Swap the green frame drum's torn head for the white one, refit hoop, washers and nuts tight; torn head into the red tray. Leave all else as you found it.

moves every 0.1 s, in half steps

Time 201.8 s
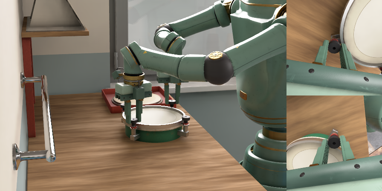C516 R528624667500600500599500513026e524572740 L493626615500600500587500548027e553570575

hold
hold
R502502498500450500510 L502500500500448500510
R502502498500400498500 L502500500500400500500
R502502498500384498500 L500498498500384500500
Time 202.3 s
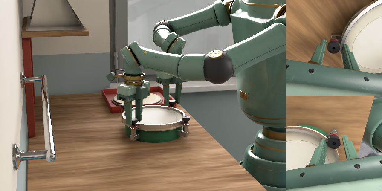C516 R528625667500600501582500557036e523569740 L493626615500600500555500583037e553570574

R500500500498382500500 L500498498500382500500
R502498502498384500500 L502498500500382500500
R502498502500384500500 L502498500500382500500
R500498500500384500500 L500498500502384500500
R500498498500384498500 L500500500500384500500
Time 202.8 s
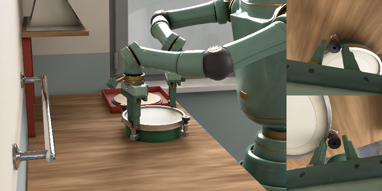C516 R528625667500600500484500599036e520559739 L493626615500600500449500586037e552566573

R502498500500382498500 L500498500500382500500e495480497
R502498500500382500500 L502498500500382500500
R500498500500384500500 L502498500500384500500
R500498500500386500500 L500498500500384500500
R502498500498386498500 L500498500500384500500
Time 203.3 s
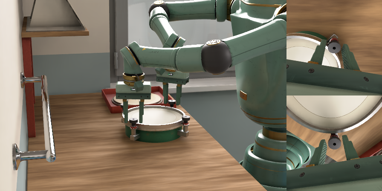C516 R528625667500600500404500529036e518549736 L493626615500600500400500491037e551562573

R502498500500384498500 L502498500502384500500
R500498500500384500500 L502500500502384500500
R500498500500382500500 L500498500500382500500
R502500500500382500500 L500498502500382500500
R502498500500384500500 L502498500502384500500e494478501
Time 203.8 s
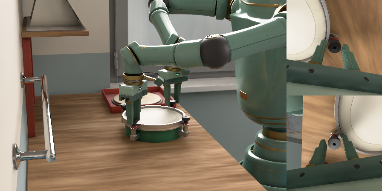C516 R528625667499600500433500426036e517540732 L493626615500600500465500406037e550558573

R500498500500384498500 L502498500502384500500
R500498500500384498500 L502498500500384500500
R500498500500384500500 L502500500500384498500
R500498500500384500500 L500498500502384500500
R502498498500382500500 L500498500502382500500
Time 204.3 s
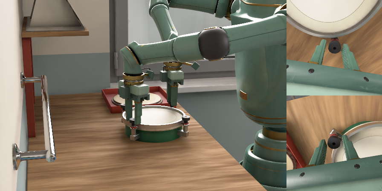C516 R528625667500600500537500407036e517532728 L493626615500600500569500427037e549553573

R502498498500392500500 L502498500500392500500
R500500500500432500500 L502498500500432500500
hold
hold
R502498500
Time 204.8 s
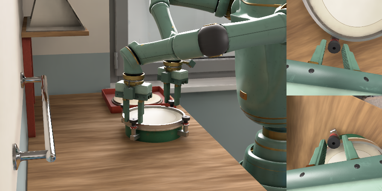C516 R528625667500600500571500430036e518529726 L493626615500600500592500461037e549550573

R502498500500508500485 L500498502500508500485
R502498500500550500500 L500500500500550500500
R502500500500594500500 L502500500500594500500e503510497
R502500500500612500500 L502500500500614500500
R502500500500618500500 L502500500500618500493
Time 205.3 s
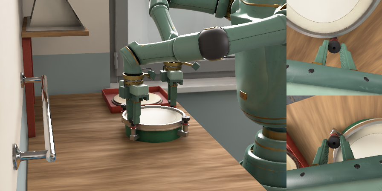C516 R528625667500600500509500400026e517532729 L493626615500600500545500411027e549553573

R500500500500618500493 L502500500500616500500
R500500500500618500504 L502500500500618500500
R502500500500616500500 L502500500500618500500
R502500498500618500500 L502500500500618500500
R502500498500616500500 L502500500500616502500
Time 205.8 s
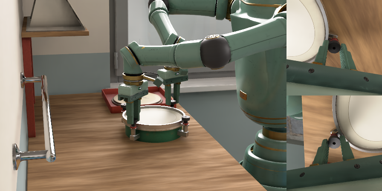C516 R528625667500600500414500449026e517540733 L493626615500600500439500421027e550558572

R500500498500616502500 L502500500500616502500
R500500498500616502500 L502500500498616500500
R500500498500616502500 L502500502498618500500e501508504
R500500498500618502500 L502500502500618500500
R500500498498616502500 L502500502500616500500
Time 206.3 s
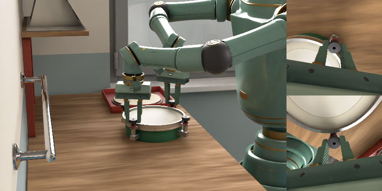C516 R528625667500600501411500546026e518549736 L493626615500600500400500510027e551562573

R500500500498616502500 L502500500500616500500
R502502500500618500500 L502500500500618500500
R502502500500616500500e507532506 L502500500500616502500
R502502500500616500500 L502500500500616500500
R502502500500616500500 L502500500500618500500
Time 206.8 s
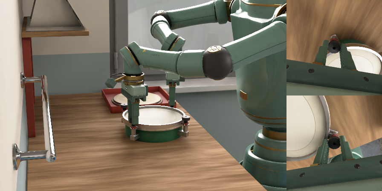C516 R528625667500600500503500600025e520559739 L493626615500600500465500594027e552566574

R502502498500616500500 L502500500500616500500
R502502498500616500500 L502500500500616500500
R502502498500618500500 L502500500500618500500
R502502498500616500500 L502500500500618500500
R502502498500608500500 L502500500500608500500
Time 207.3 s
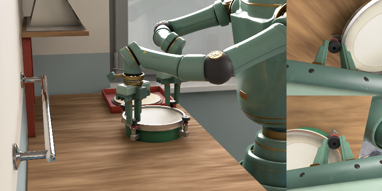C516 R528625667500600500595500532025e523569740 L493626615500600500576500565027e553570575

R502502498500568500500 L502500500500566500500
L502500500500524502500
hold
L502500500500500500500
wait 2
R502502498500450500512 L502500500500450500510e497490495
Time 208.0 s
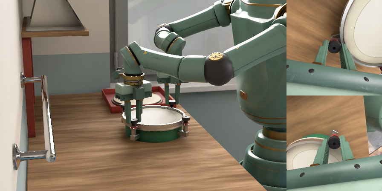C516 R528625667500600500599500512025e524572740 L493626615500600500588500548027e553571575

R502502498500400500500 L502500500500400500500
R502500498500380500500 L500500498500382500500
R500498500500382498500 L500498500500382500500
R500498500500384498500 L502498500500382500500
R502498500498384500500 L500498500500384500500
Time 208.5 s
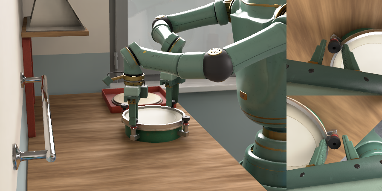C516 R528625667500600500539500592037e521562739 L494626615500600500502500600037e552568574

R502498500500384500500 L500498500502384500500
R500498500500382500500 L502498500500382500500
R500498500500384498500 L502498500500384500500
R502498500500384498500 L500498500500384500500
R502498500500384500500 L500498500500384500500e497480497
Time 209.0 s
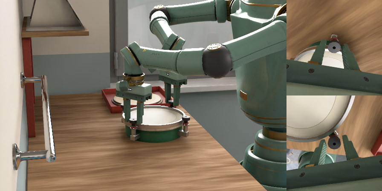C516 R528625667500600500434500575037e518552737 L493626615500600500411500545037e552565573

R500498500498384500500 L500498500500382500500
R500498500500384498500 L502498500500382500500
R502498500500382500500 L502498500502384500500
R502498500500382500500 L502500500502384500500
R502500500500384500500 L502498500500384500500
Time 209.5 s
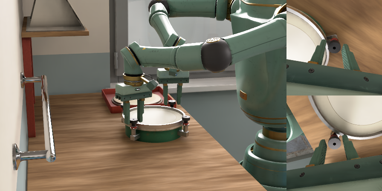C516 R528625667499600500404500473037e517543734 L494626615500600500420500440037e551560572

R500500500500384498500 L500498500500382500500
R500498500500384498500 L500500500502382500500e494478501
R500498500500382500500 L500498500502382500500
R502498500500384500500 L502498500500384500500
R502498500500384500500 L502498500500384498500
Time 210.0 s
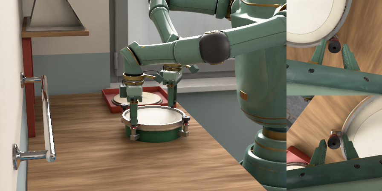C516 R528625667500600500482500402037e517535730 L493626615500600500520500402037e550555573

R500498500500384500500 L500498500502384500500
R500498500500384498500 L502498502502384500500
R502498500500392498500 L502498500500392500500
R502498500500432500500 L500498500500432500500
hold
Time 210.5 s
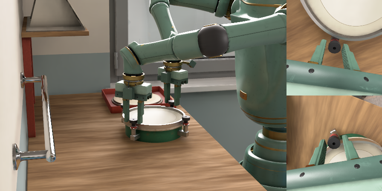C516 R528625667500600500570500429037e518528726 L493626615500600500592500460037e549551573

hold
hold
R500500500500550500485 L502498500500550500485
R500500500500600500500 L502498500500600500500
R502500500500616500500 L502500500500616500500
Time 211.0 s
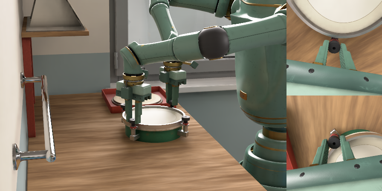C516 R528625667500600500541500409027e517531728 L493626615500600500572500430026e549553573

R502500500500618500500 L502500500500618500500e502514498
R502500500500616500493 L502500500500616500495
R502500498500618500500 L502500500500618500500
R502500498500616500500 L502500500500616500500
R500500498500616500504 L502500500500616502500
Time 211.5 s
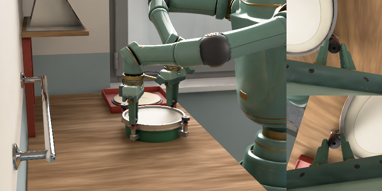C516 R528625667500600500436500424026e517538732 L493626615500600500469500405025e550557572

R500500500500616500500 L502500500500616502500
R500500500500618500500 L502500502498618500500
R502500498500618502500 L502500502498618500500
R502500498500616502500 L502500502500618500500
R500502498500616500500 L502500500500616500500
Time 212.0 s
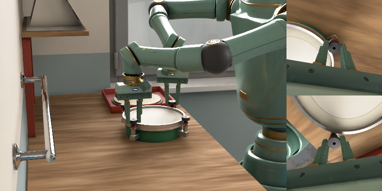C516 R528625667500600500403500525026e517547736 L493626615500600500401500487025e551562573

R500502500500616500500 L502500500500616500500e502508500
R500502500500616502500 L502500502500616500500
R500502498500616502500 L502500502500616502500
R500502498500618502500e507530506 L504500501500618502500
R500502498500616502500 L504500501500618500500
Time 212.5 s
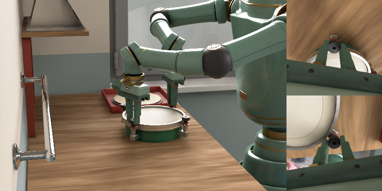C516 R528625667500600500480500598026e519557738 L493626615500600500445500583025e552565573

R502502498500616500500 L502500502500618500500
R502502498500616500500 L502500502500616500500
R502502500500618500500 L502500500500618500500
R502502500500618500500 L502500500500618500500
R502502498500616500500 L502500500500616500500
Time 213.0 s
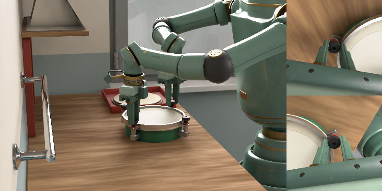C516 R528625667500600500580500560026e522567740 L493626615500600500551500586025e553569574

R502502498500608500500 L502500500500608500500
R502502498500568500500 L502500500500568500500
L502500500500524500500
R502502498500502500500
hold
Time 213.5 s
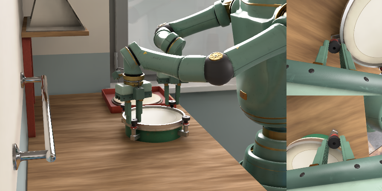C516 R528625667500600500599500512026e524572740 L493626615500600500587500549025e553571575

R502502498500490500510 L500500500500492500512
R502502498500450500500 L500500500500450500500
R502502498500404500500 L500500500500406500500
R500498500500384500500 L502498498500386500500
R500498500500382500500 L502498500500382500500
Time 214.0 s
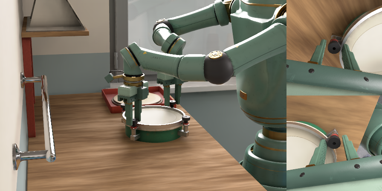C516 R528625667500600500575500566036e522566739 L493626615500600500545500589037e553570574

R502498500500384498500 L500498500500382500500e495482495
R502498500500384498500 L500498500500384500500
R500498500498384500500 L500498500500384500500
R500498500498384500500 L502498500500384500500
R502498500500384500500 L502498500500384500500
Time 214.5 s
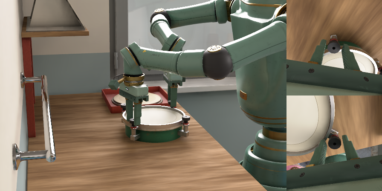C516 R528625667500600500473500596036e519556738 L493626615500600500439500579037e552566573

R502498500500384500500 L500498500500384500500
R500498500500384498500 L500500500500384500500
R500498500500384498500 L502498500500382500500
R500498500500384500500 L502498500502382500500
R502498500500384500500 L500498500502384500500e495480497
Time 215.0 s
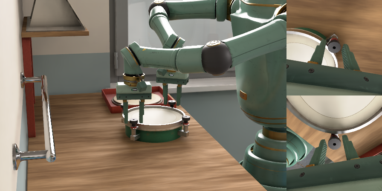C516 R528625667500600500404500529036e517546735 L493626615500600500400500491037e551562573

R502498500500382500500 L500498500500384500500
R500498500500382500500 L502498500500384498500
R500498500500384498500 L502498500502384500500
R502498500500386498500 L502500500502384500500
R502498500500384500500 L500498500500382500500
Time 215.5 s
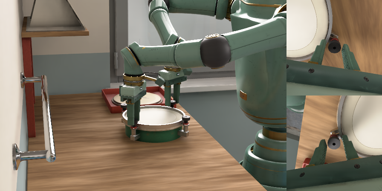C516 R528625667500600500441500419036e517538731 L493626615500600500476500403037e550557572

R500500500500384500500 L500498500500384500500
R500500500500384498500 L502498500502384500500
R500498500500384498500 L502500500502384500500e495476503
R500498500500384500500 L500498500500384500500
R502498500500390500500 L502498502500390500500
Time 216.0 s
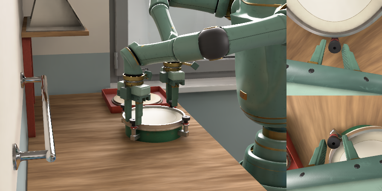C516 R528625667500600500547500412036e517530727 L493626615500600500576500435037e549552573

R502498500500432500500 L502498500502432500500
R500498500
R502500500500498500500 L500498500500498500500
hold
hold
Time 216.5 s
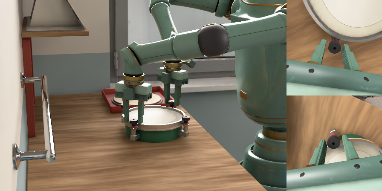C516 R528625667500600500571500430036e518528726 L493626615500600500592500461037e549551573

R500498500500550500485 L502500500500550500485
R500498500500600500500 L502500500500600500500
R500500500500616500500 L502500500500616500500
R502500500500616500500 L500500500500616500500
R502500500500616500500 L500500500498616500500
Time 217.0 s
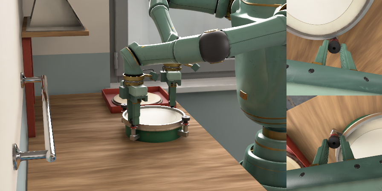C516 R528625667500600500497500400026e517533729 L493626615500600500535500406027e550555573

R502500500500616500494 L500500500498616500493
R500500500500618502500 L502500500500618500500
R500500500500618502500 L502500500500618500500
R502500498500618500500 L502500500500618500500e502510498
R500500498500618500500 L502500500500618500504
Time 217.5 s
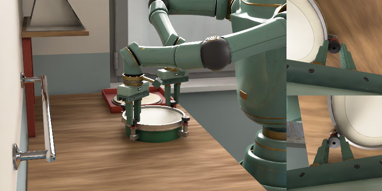C516 R528625667500600500409500459025e517542733 L493626615500600500431500428027e550559573

R500500498500616500500 L502500500500616500500
R500500498500616502500 L502500502500616500500
R500500498500616502500 L502500502500618500500
R500502498500616502500e504528509 L503500503500618502500
R500502498500616502500 L503500503500616500500
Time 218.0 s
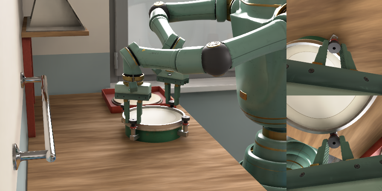C516 R528625667500600500423500564025e518550737 L493626615500600500405500531027e552564573

R498502498500616502500 L503500503500616500500
R498502498500618502500 L503500503500618500500
R500502498500616502500 L503500503500616500500
R500502500500616502500 L502500502500618500500
R500502500500618502500 L502500502500618500500
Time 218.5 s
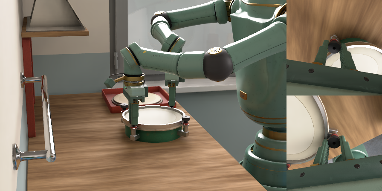C516 R528625667500600500524500597025e520560739 L493626615500600500487500599027e553568574

R500502500500618500500 L502500502500618500500
R502502500500616500500 L502500500498616500500
R502502498500616500500 L502500500498616500500
R502502498500610500500 L502500500500610500500
R502502500500566500500 L502500500500566500500
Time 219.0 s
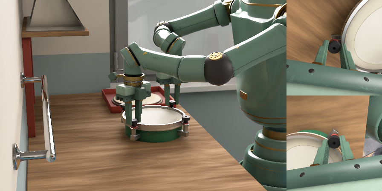C516 R527625667500600500597500523025e524571740 L493626615500600500582500557027e553571575

R504502501500522500500 L500500500500524500500
hold
R504502501500500500500
hold
hold
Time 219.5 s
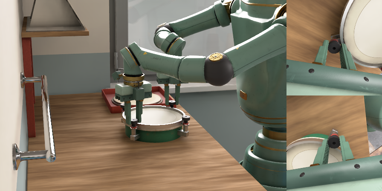C516 R528625667500600500599500512025e524572740 L493626615500600500588500548027e553571575

R502502500500450500512 L500500498500450500510e497490493
R502502500500404500500 L500500498500400500500
R502498500500390500500 L502500500500384500500
R502498500500388500500 L502498502500382500500
R502498500500388500500 L502498500500382500500
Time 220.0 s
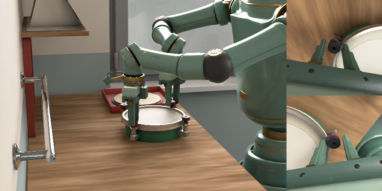C516 R528626667500600500553500585037e521565740 L493626615500600500513500599037e553569574

R500498500500390498500 L500498500500382500500
R500498498500390498500 L500498500500382500500
R500498498500390500500 L502498500500384500500
R502498500498388500500 L502498500500384502500
R502498500498388498500 L500498500500382500500
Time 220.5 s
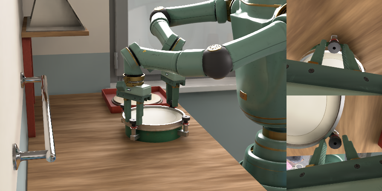C516 R528626667500600500451500587037e519555738 L493626615500600500416500555037e552566573

R500498500500390500500 L500498500502382500500
R500498500500392500500 L502498500500384500500e497480497
R502498500500390500500 L502498500500384500500
R502498500500388500500 L500498500500384500500
R500500500500390500500 L500500500502384500500
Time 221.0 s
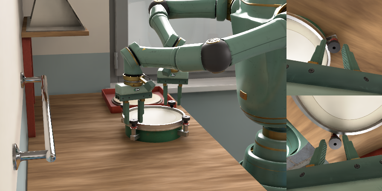C516 R528626667499600500400499500037e517546735 L493626615500600500414500449037e551561573

R500498500500390498500 L502500500502382500500
R500498500500390498500 L502498500500382500500
R502498500500390500500 L500498500500384500500
R502498500500390500500 L502498500502384500500e494478501
R500498500500390500500 L502498500502384500500
